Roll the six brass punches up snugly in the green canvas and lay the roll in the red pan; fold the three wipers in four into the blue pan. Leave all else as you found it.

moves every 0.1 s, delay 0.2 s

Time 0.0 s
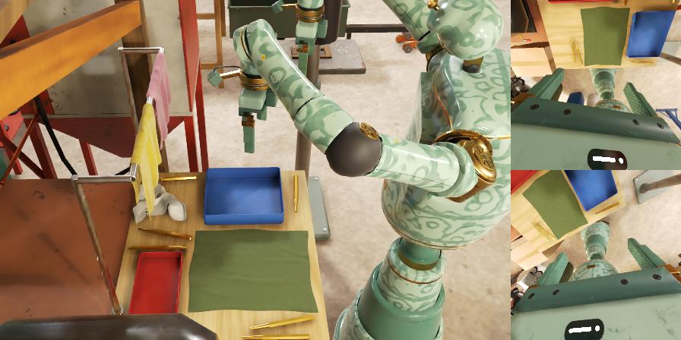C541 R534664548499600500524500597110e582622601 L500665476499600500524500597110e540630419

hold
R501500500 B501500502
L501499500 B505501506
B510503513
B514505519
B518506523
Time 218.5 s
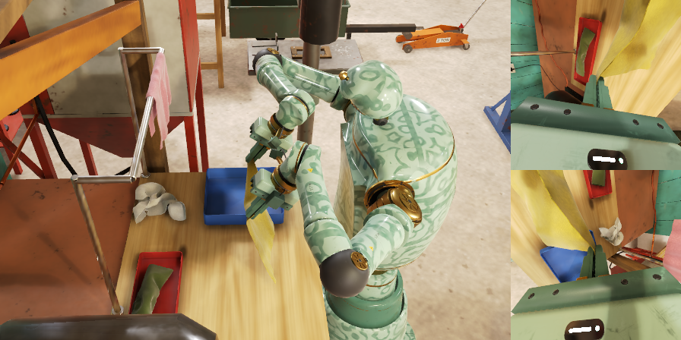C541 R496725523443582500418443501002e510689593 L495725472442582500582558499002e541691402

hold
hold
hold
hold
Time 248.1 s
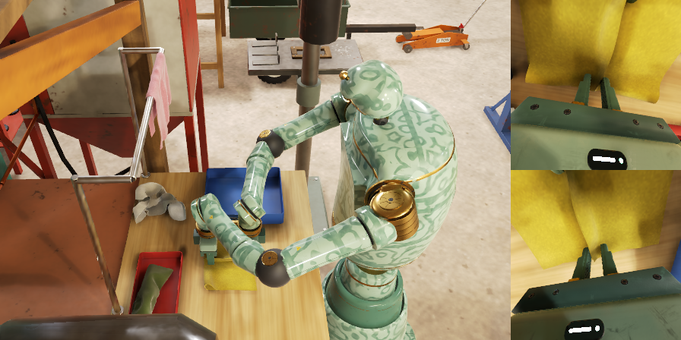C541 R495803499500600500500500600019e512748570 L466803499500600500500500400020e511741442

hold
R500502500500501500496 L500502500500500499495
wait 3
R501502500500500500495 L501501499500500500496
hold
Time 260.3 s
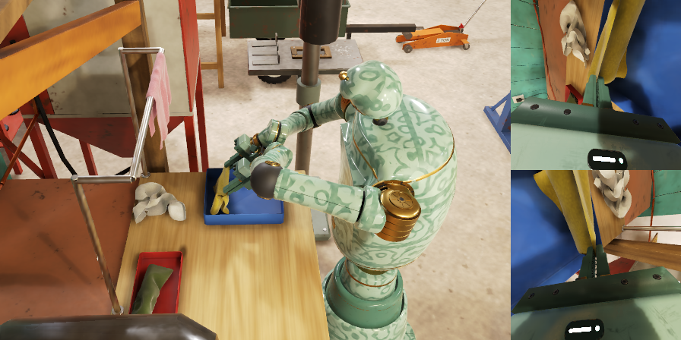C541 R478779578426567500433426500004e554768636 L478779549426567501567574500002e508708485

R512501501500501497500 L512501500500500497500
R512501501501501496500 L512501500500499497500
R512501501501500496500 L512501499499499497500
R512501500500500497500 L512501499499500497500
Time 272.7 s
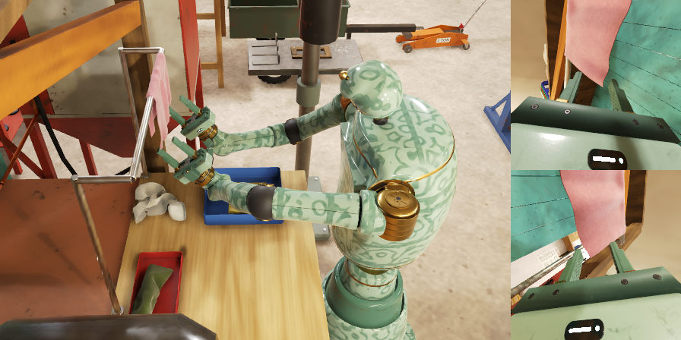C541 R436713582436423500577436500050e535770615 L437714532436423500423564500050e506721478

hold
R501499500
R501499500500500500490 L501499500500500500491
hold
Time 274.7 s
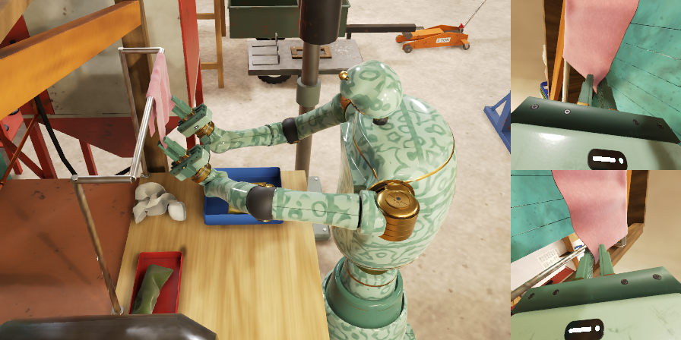C541 R435711582436423500577436500003e534769615 L435712532436423500423564500002e506721478

L501499500500500500505
hold
R501500500500499500495 L500500500500500500495
hold
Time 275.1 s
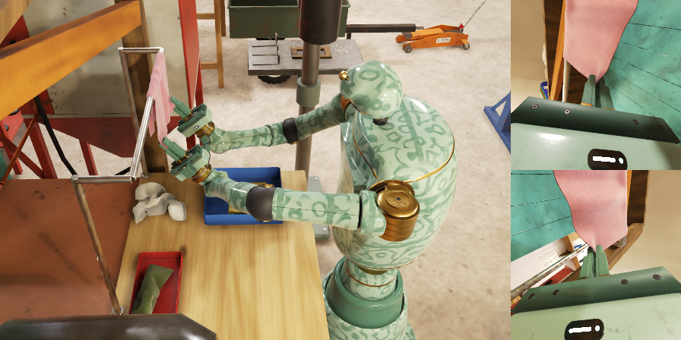C541 R435711582436423501577436500003e534769615 L436712532436424500424564500005e506720478

hold
hold
L501499500
hold
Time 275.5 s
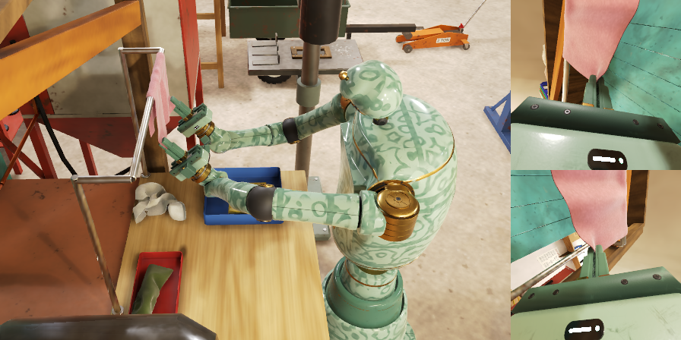C541 R435711582436424500576436500002e534769615 L435712532436424500424564500002e506721478

hold
hold
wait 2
Re497492508
Re493482517
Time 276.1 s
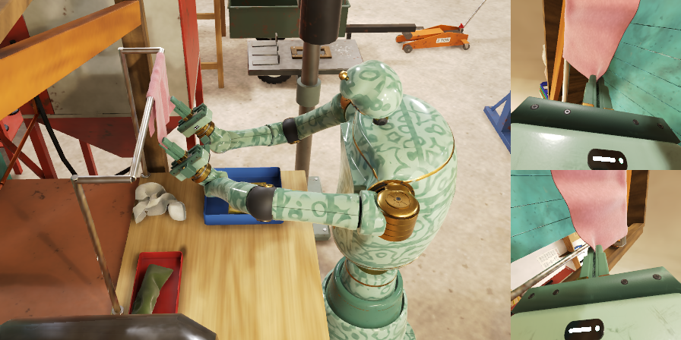C541 R435711582436424500576436500002e534769615 L435712532436424500424564500002e506721478

Re491476520
Re491474519
Re490474516
Re490473514
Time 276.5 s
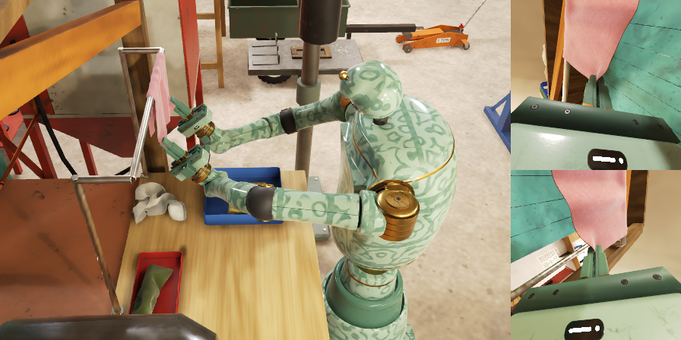C541 R435711582436423500577436500002e531760623 L435712532436424500424564500002e506720478

Re490472511
Re491472509
Re490473507
Re490473505
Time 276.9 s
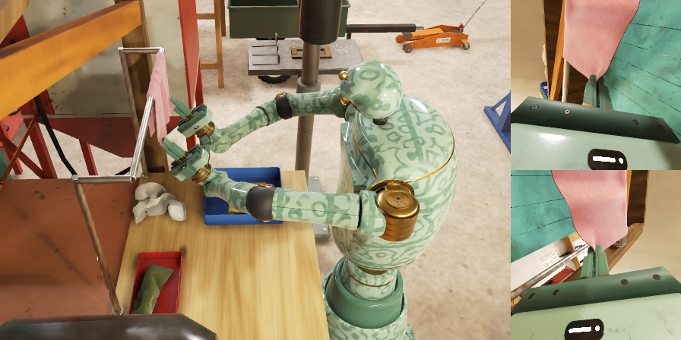C541 R435711582436423500577436500002e526748628 L435712532436424500424564500002e506720478

Re491473502
Re491473500
Re490472498
R503498499500500498500e494475501 L503499499500500498500
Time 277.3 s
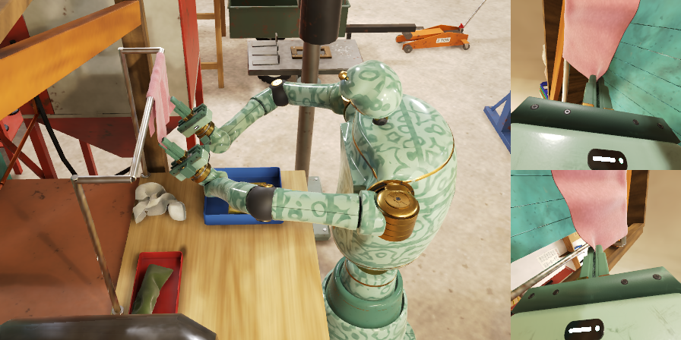C541 R435711582436423500577436500002e522736630 L435712532436424500424564500002e506720478

R509496498500500493500e503481510 L509497497500500493500
R516495497500500489500e510486516 L516495496500500489500
R518494496500500488500 L519493495500500488500
R517493495500500488500 L517494494501499488500
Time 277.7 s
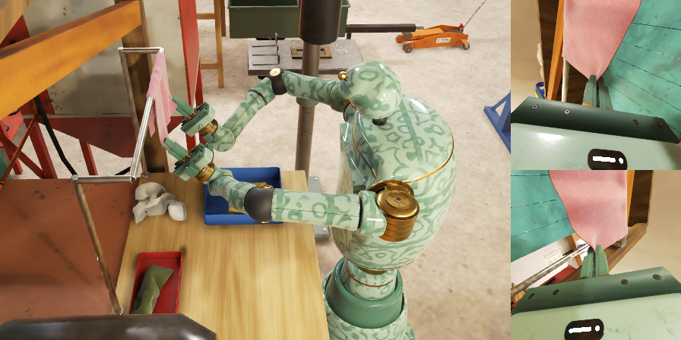C541 R438711582428430500570428500002e523727633 L439712531428430501430572500002e505716472

R516495494500500487500 L515495493501499487500
R515495493500500487500 L515494493500500487500
R515494492500500487500 L515494492500500487500e502484481
R515493491500500487500 L515494490501500487500
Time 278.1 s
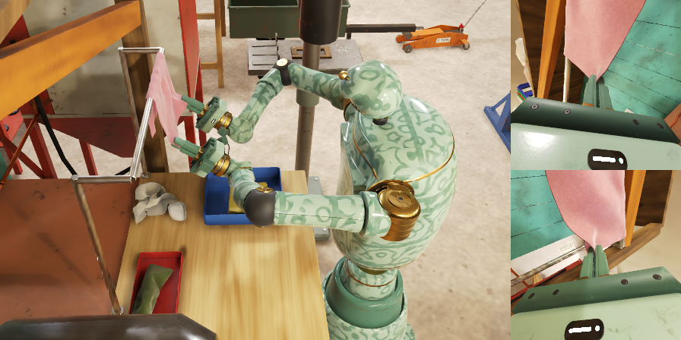C541 R446708579415448501552415500002e528722639 L447709528414448501448586500002e504710462

R515493490500500486500 L515493489501500487500
R514493489500500486500e501486502 L514493488500500486500
R514494488500500486500 L514493487500499486500
R514493487500500486500 L514494487500499486500e505488482
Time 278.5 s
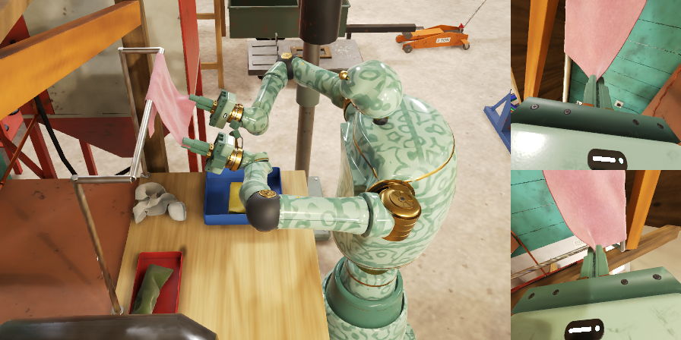C541 R452706575406465501535406500002e530717641 L452707523406465501465594500002e506704454

R514493486500500486500 L514494486500500486500
R514495486500500486500 L514494486501500486500
R514496486500500486500 L514495485501500486500
R513497485500500486500 L514496484500500487500
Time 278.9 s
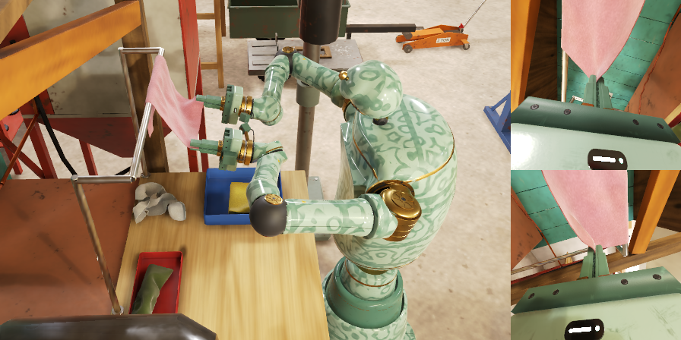C541 R458704569401485500515401500002e528712639 L458704517401486501486599500002e508700445

R513499485500501486500 L514498484500499487500
R514500485500501486500e490483486 L514500484500499486500
R515501484500500486500 L514501483500500486500
R515501483500500486500 L514501483501500486500
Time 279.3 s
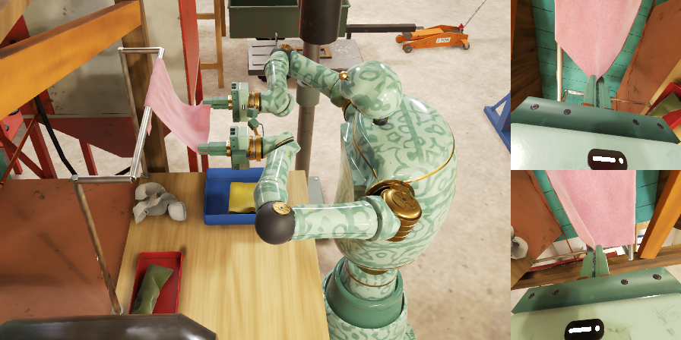C541 R464703562400506501494400500002e524706634 L464704510400507501507600500002e511696437

R514502482500500486500 L514501482501499486500
R514502481500500486500 L514501481500499486500
R514502480500500486500 L515502480500500486500
R515502480501500486500e498471481 L515501479500500487500
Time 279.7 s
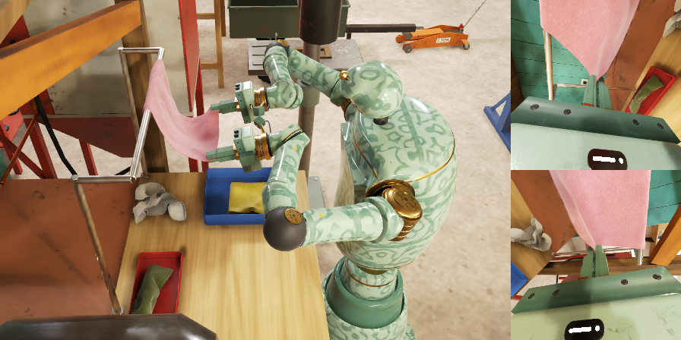C541 R471704553404529500471404500002e519698626 L471705501405530500530595500002e516692429

R515502480501500486500e500471481 L515502479500500487500
R515502481500500486500e501475481 L515502480500500486500
R515502481500500486500e500480482 L515502481500500486500
R515502482500500486500 L514501482500499486500
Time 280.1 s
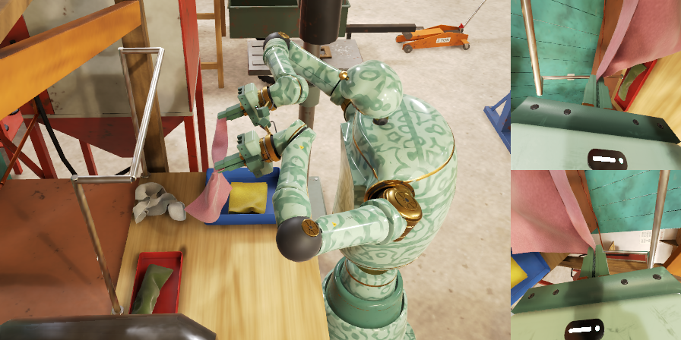C541 R477705545411546501454411500002e519686617 L477706492411546501546589500002e523690420

R515502483500500486500 L514501483500499486500
R515503484500500486500 L515502484500500487500
R514504485500500488500 L514504485501500488500
R513505485500500489500 L514506485501500488500
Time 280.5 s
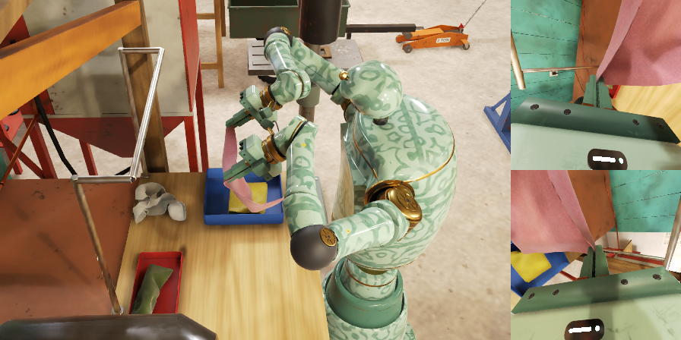C541 R484707536425566501434425500002e519679609 L484707484424565501565576500002e529688413

R514508485500499489500 L514508485500500488500
R514510485500499489500 L514509485500500488500
R514512486500500488500 L514511486500500488500
R513513487500500488500 L513513487500499489500
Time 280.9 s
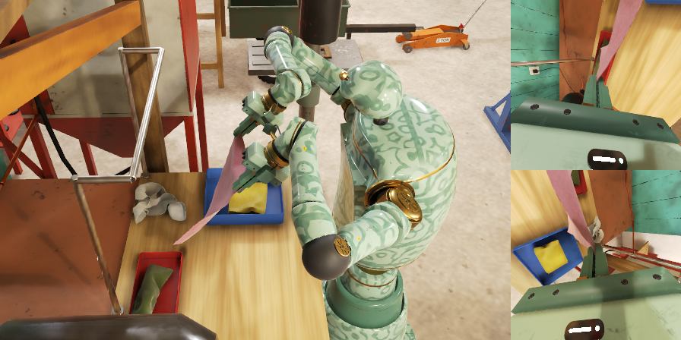C541 R490711530437578501422437500002e519676602 L490711477437578501578563500002e534689408

R513513488499500489500 L512514488499500489500
R512513490499500489500 L512513490500500488500
R511513492500500488500 L512513492500500488500
R510512494500500489500 L510512493500500489500
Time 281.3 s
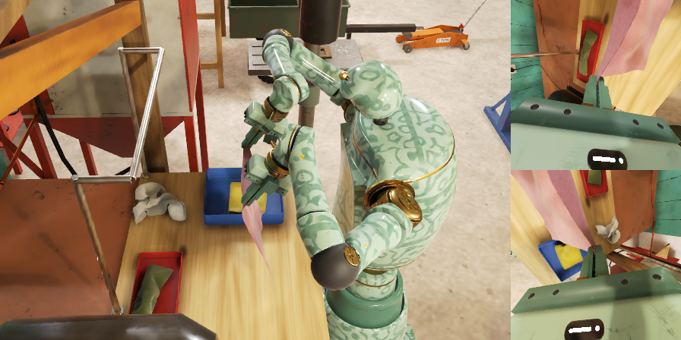C541 R494716525449586500414449500002e517676597 L494716472450586501586550500002e537690404

R510511495500500491500 L509511495500500491500
R509510497500500492500e495508495 L509510497500500492500
R508510497500500492500 L509510497500500492500
R507510498500500492500 L507510498500500492500
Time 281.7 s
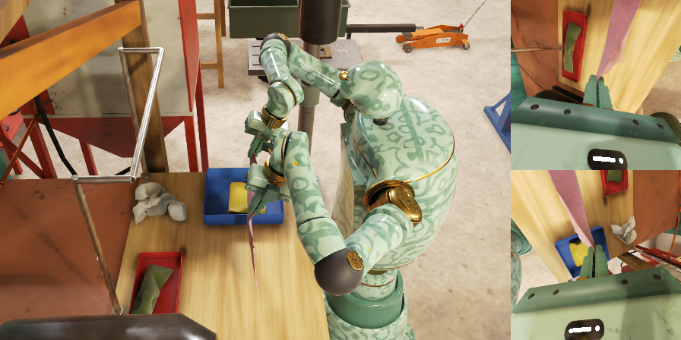C541 R499722522464593500407464500002e515679594 L499722470464593501593536499002e539692403

R506510498500500492500 L506510498500500492500
R505509499500500494500 L505508499500500494500
R503505500500500497500 L503503500500500497500
hold
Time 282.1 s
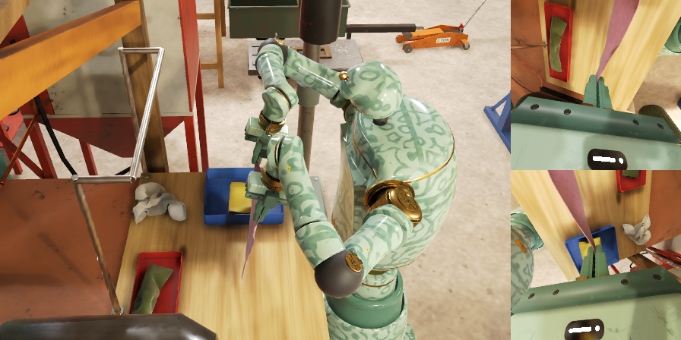C541 R501726522473596500404473501002e514682594 L501726469473596500596527499002e538693402

R501499500
R501499500
L500500500
hold
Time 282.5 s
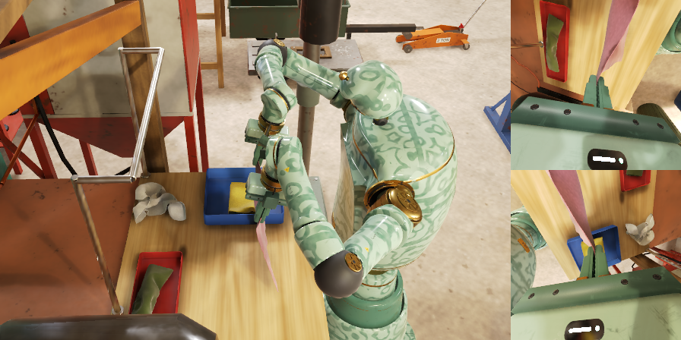C541 R501726521474597500403474501002e513682594 L501726469474597500597526499002e538693403

hold
hold
hold
hold
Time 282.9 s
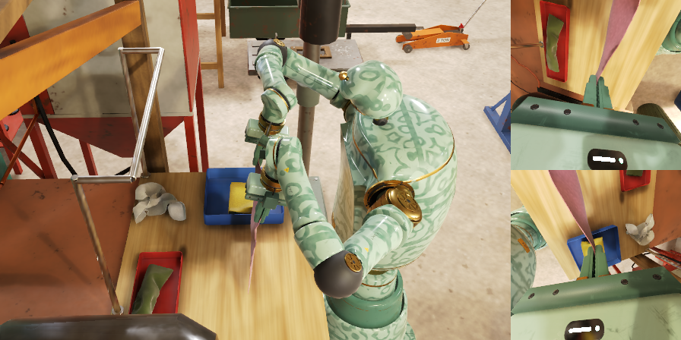C541 R501726522474597500403474501002e514682594 L501726469474597500597526499002e538693403

hold
hold
hold
hold
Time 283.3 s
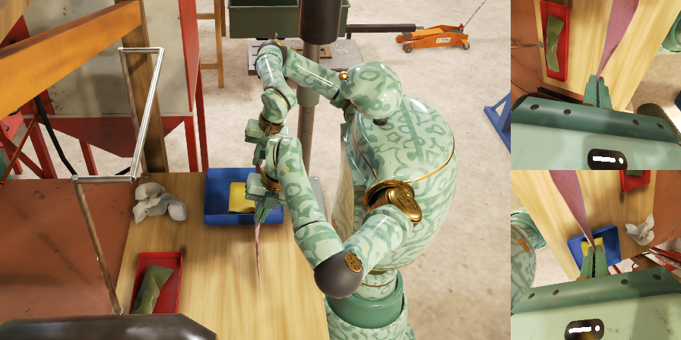C541 R501726522474597500403474501002e514682594 L501726469474597500597526499002e538693403

hold
hold
hold
hold
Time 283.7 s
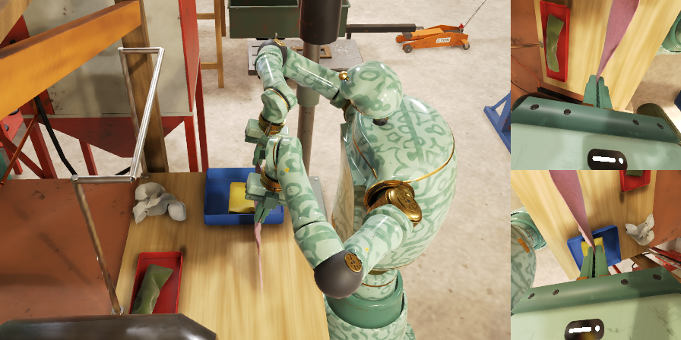C541 R501726522474597500403474501002e514682594 L501726469474597500597526499002e538693403

hold
hold
hold
hold
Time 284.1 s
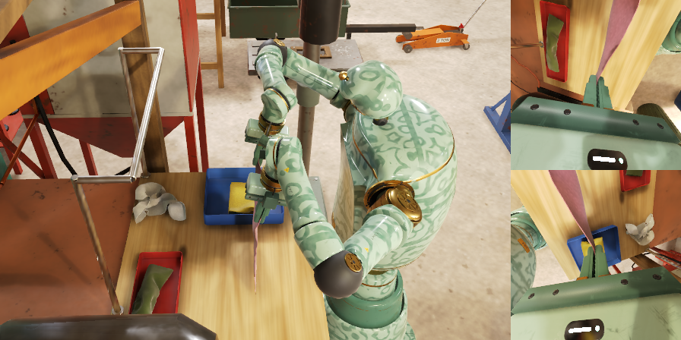C541 R501726522474597500403474501002e514682594 L501726469474597500597526499002e538693403

hold
hold
hold
hold
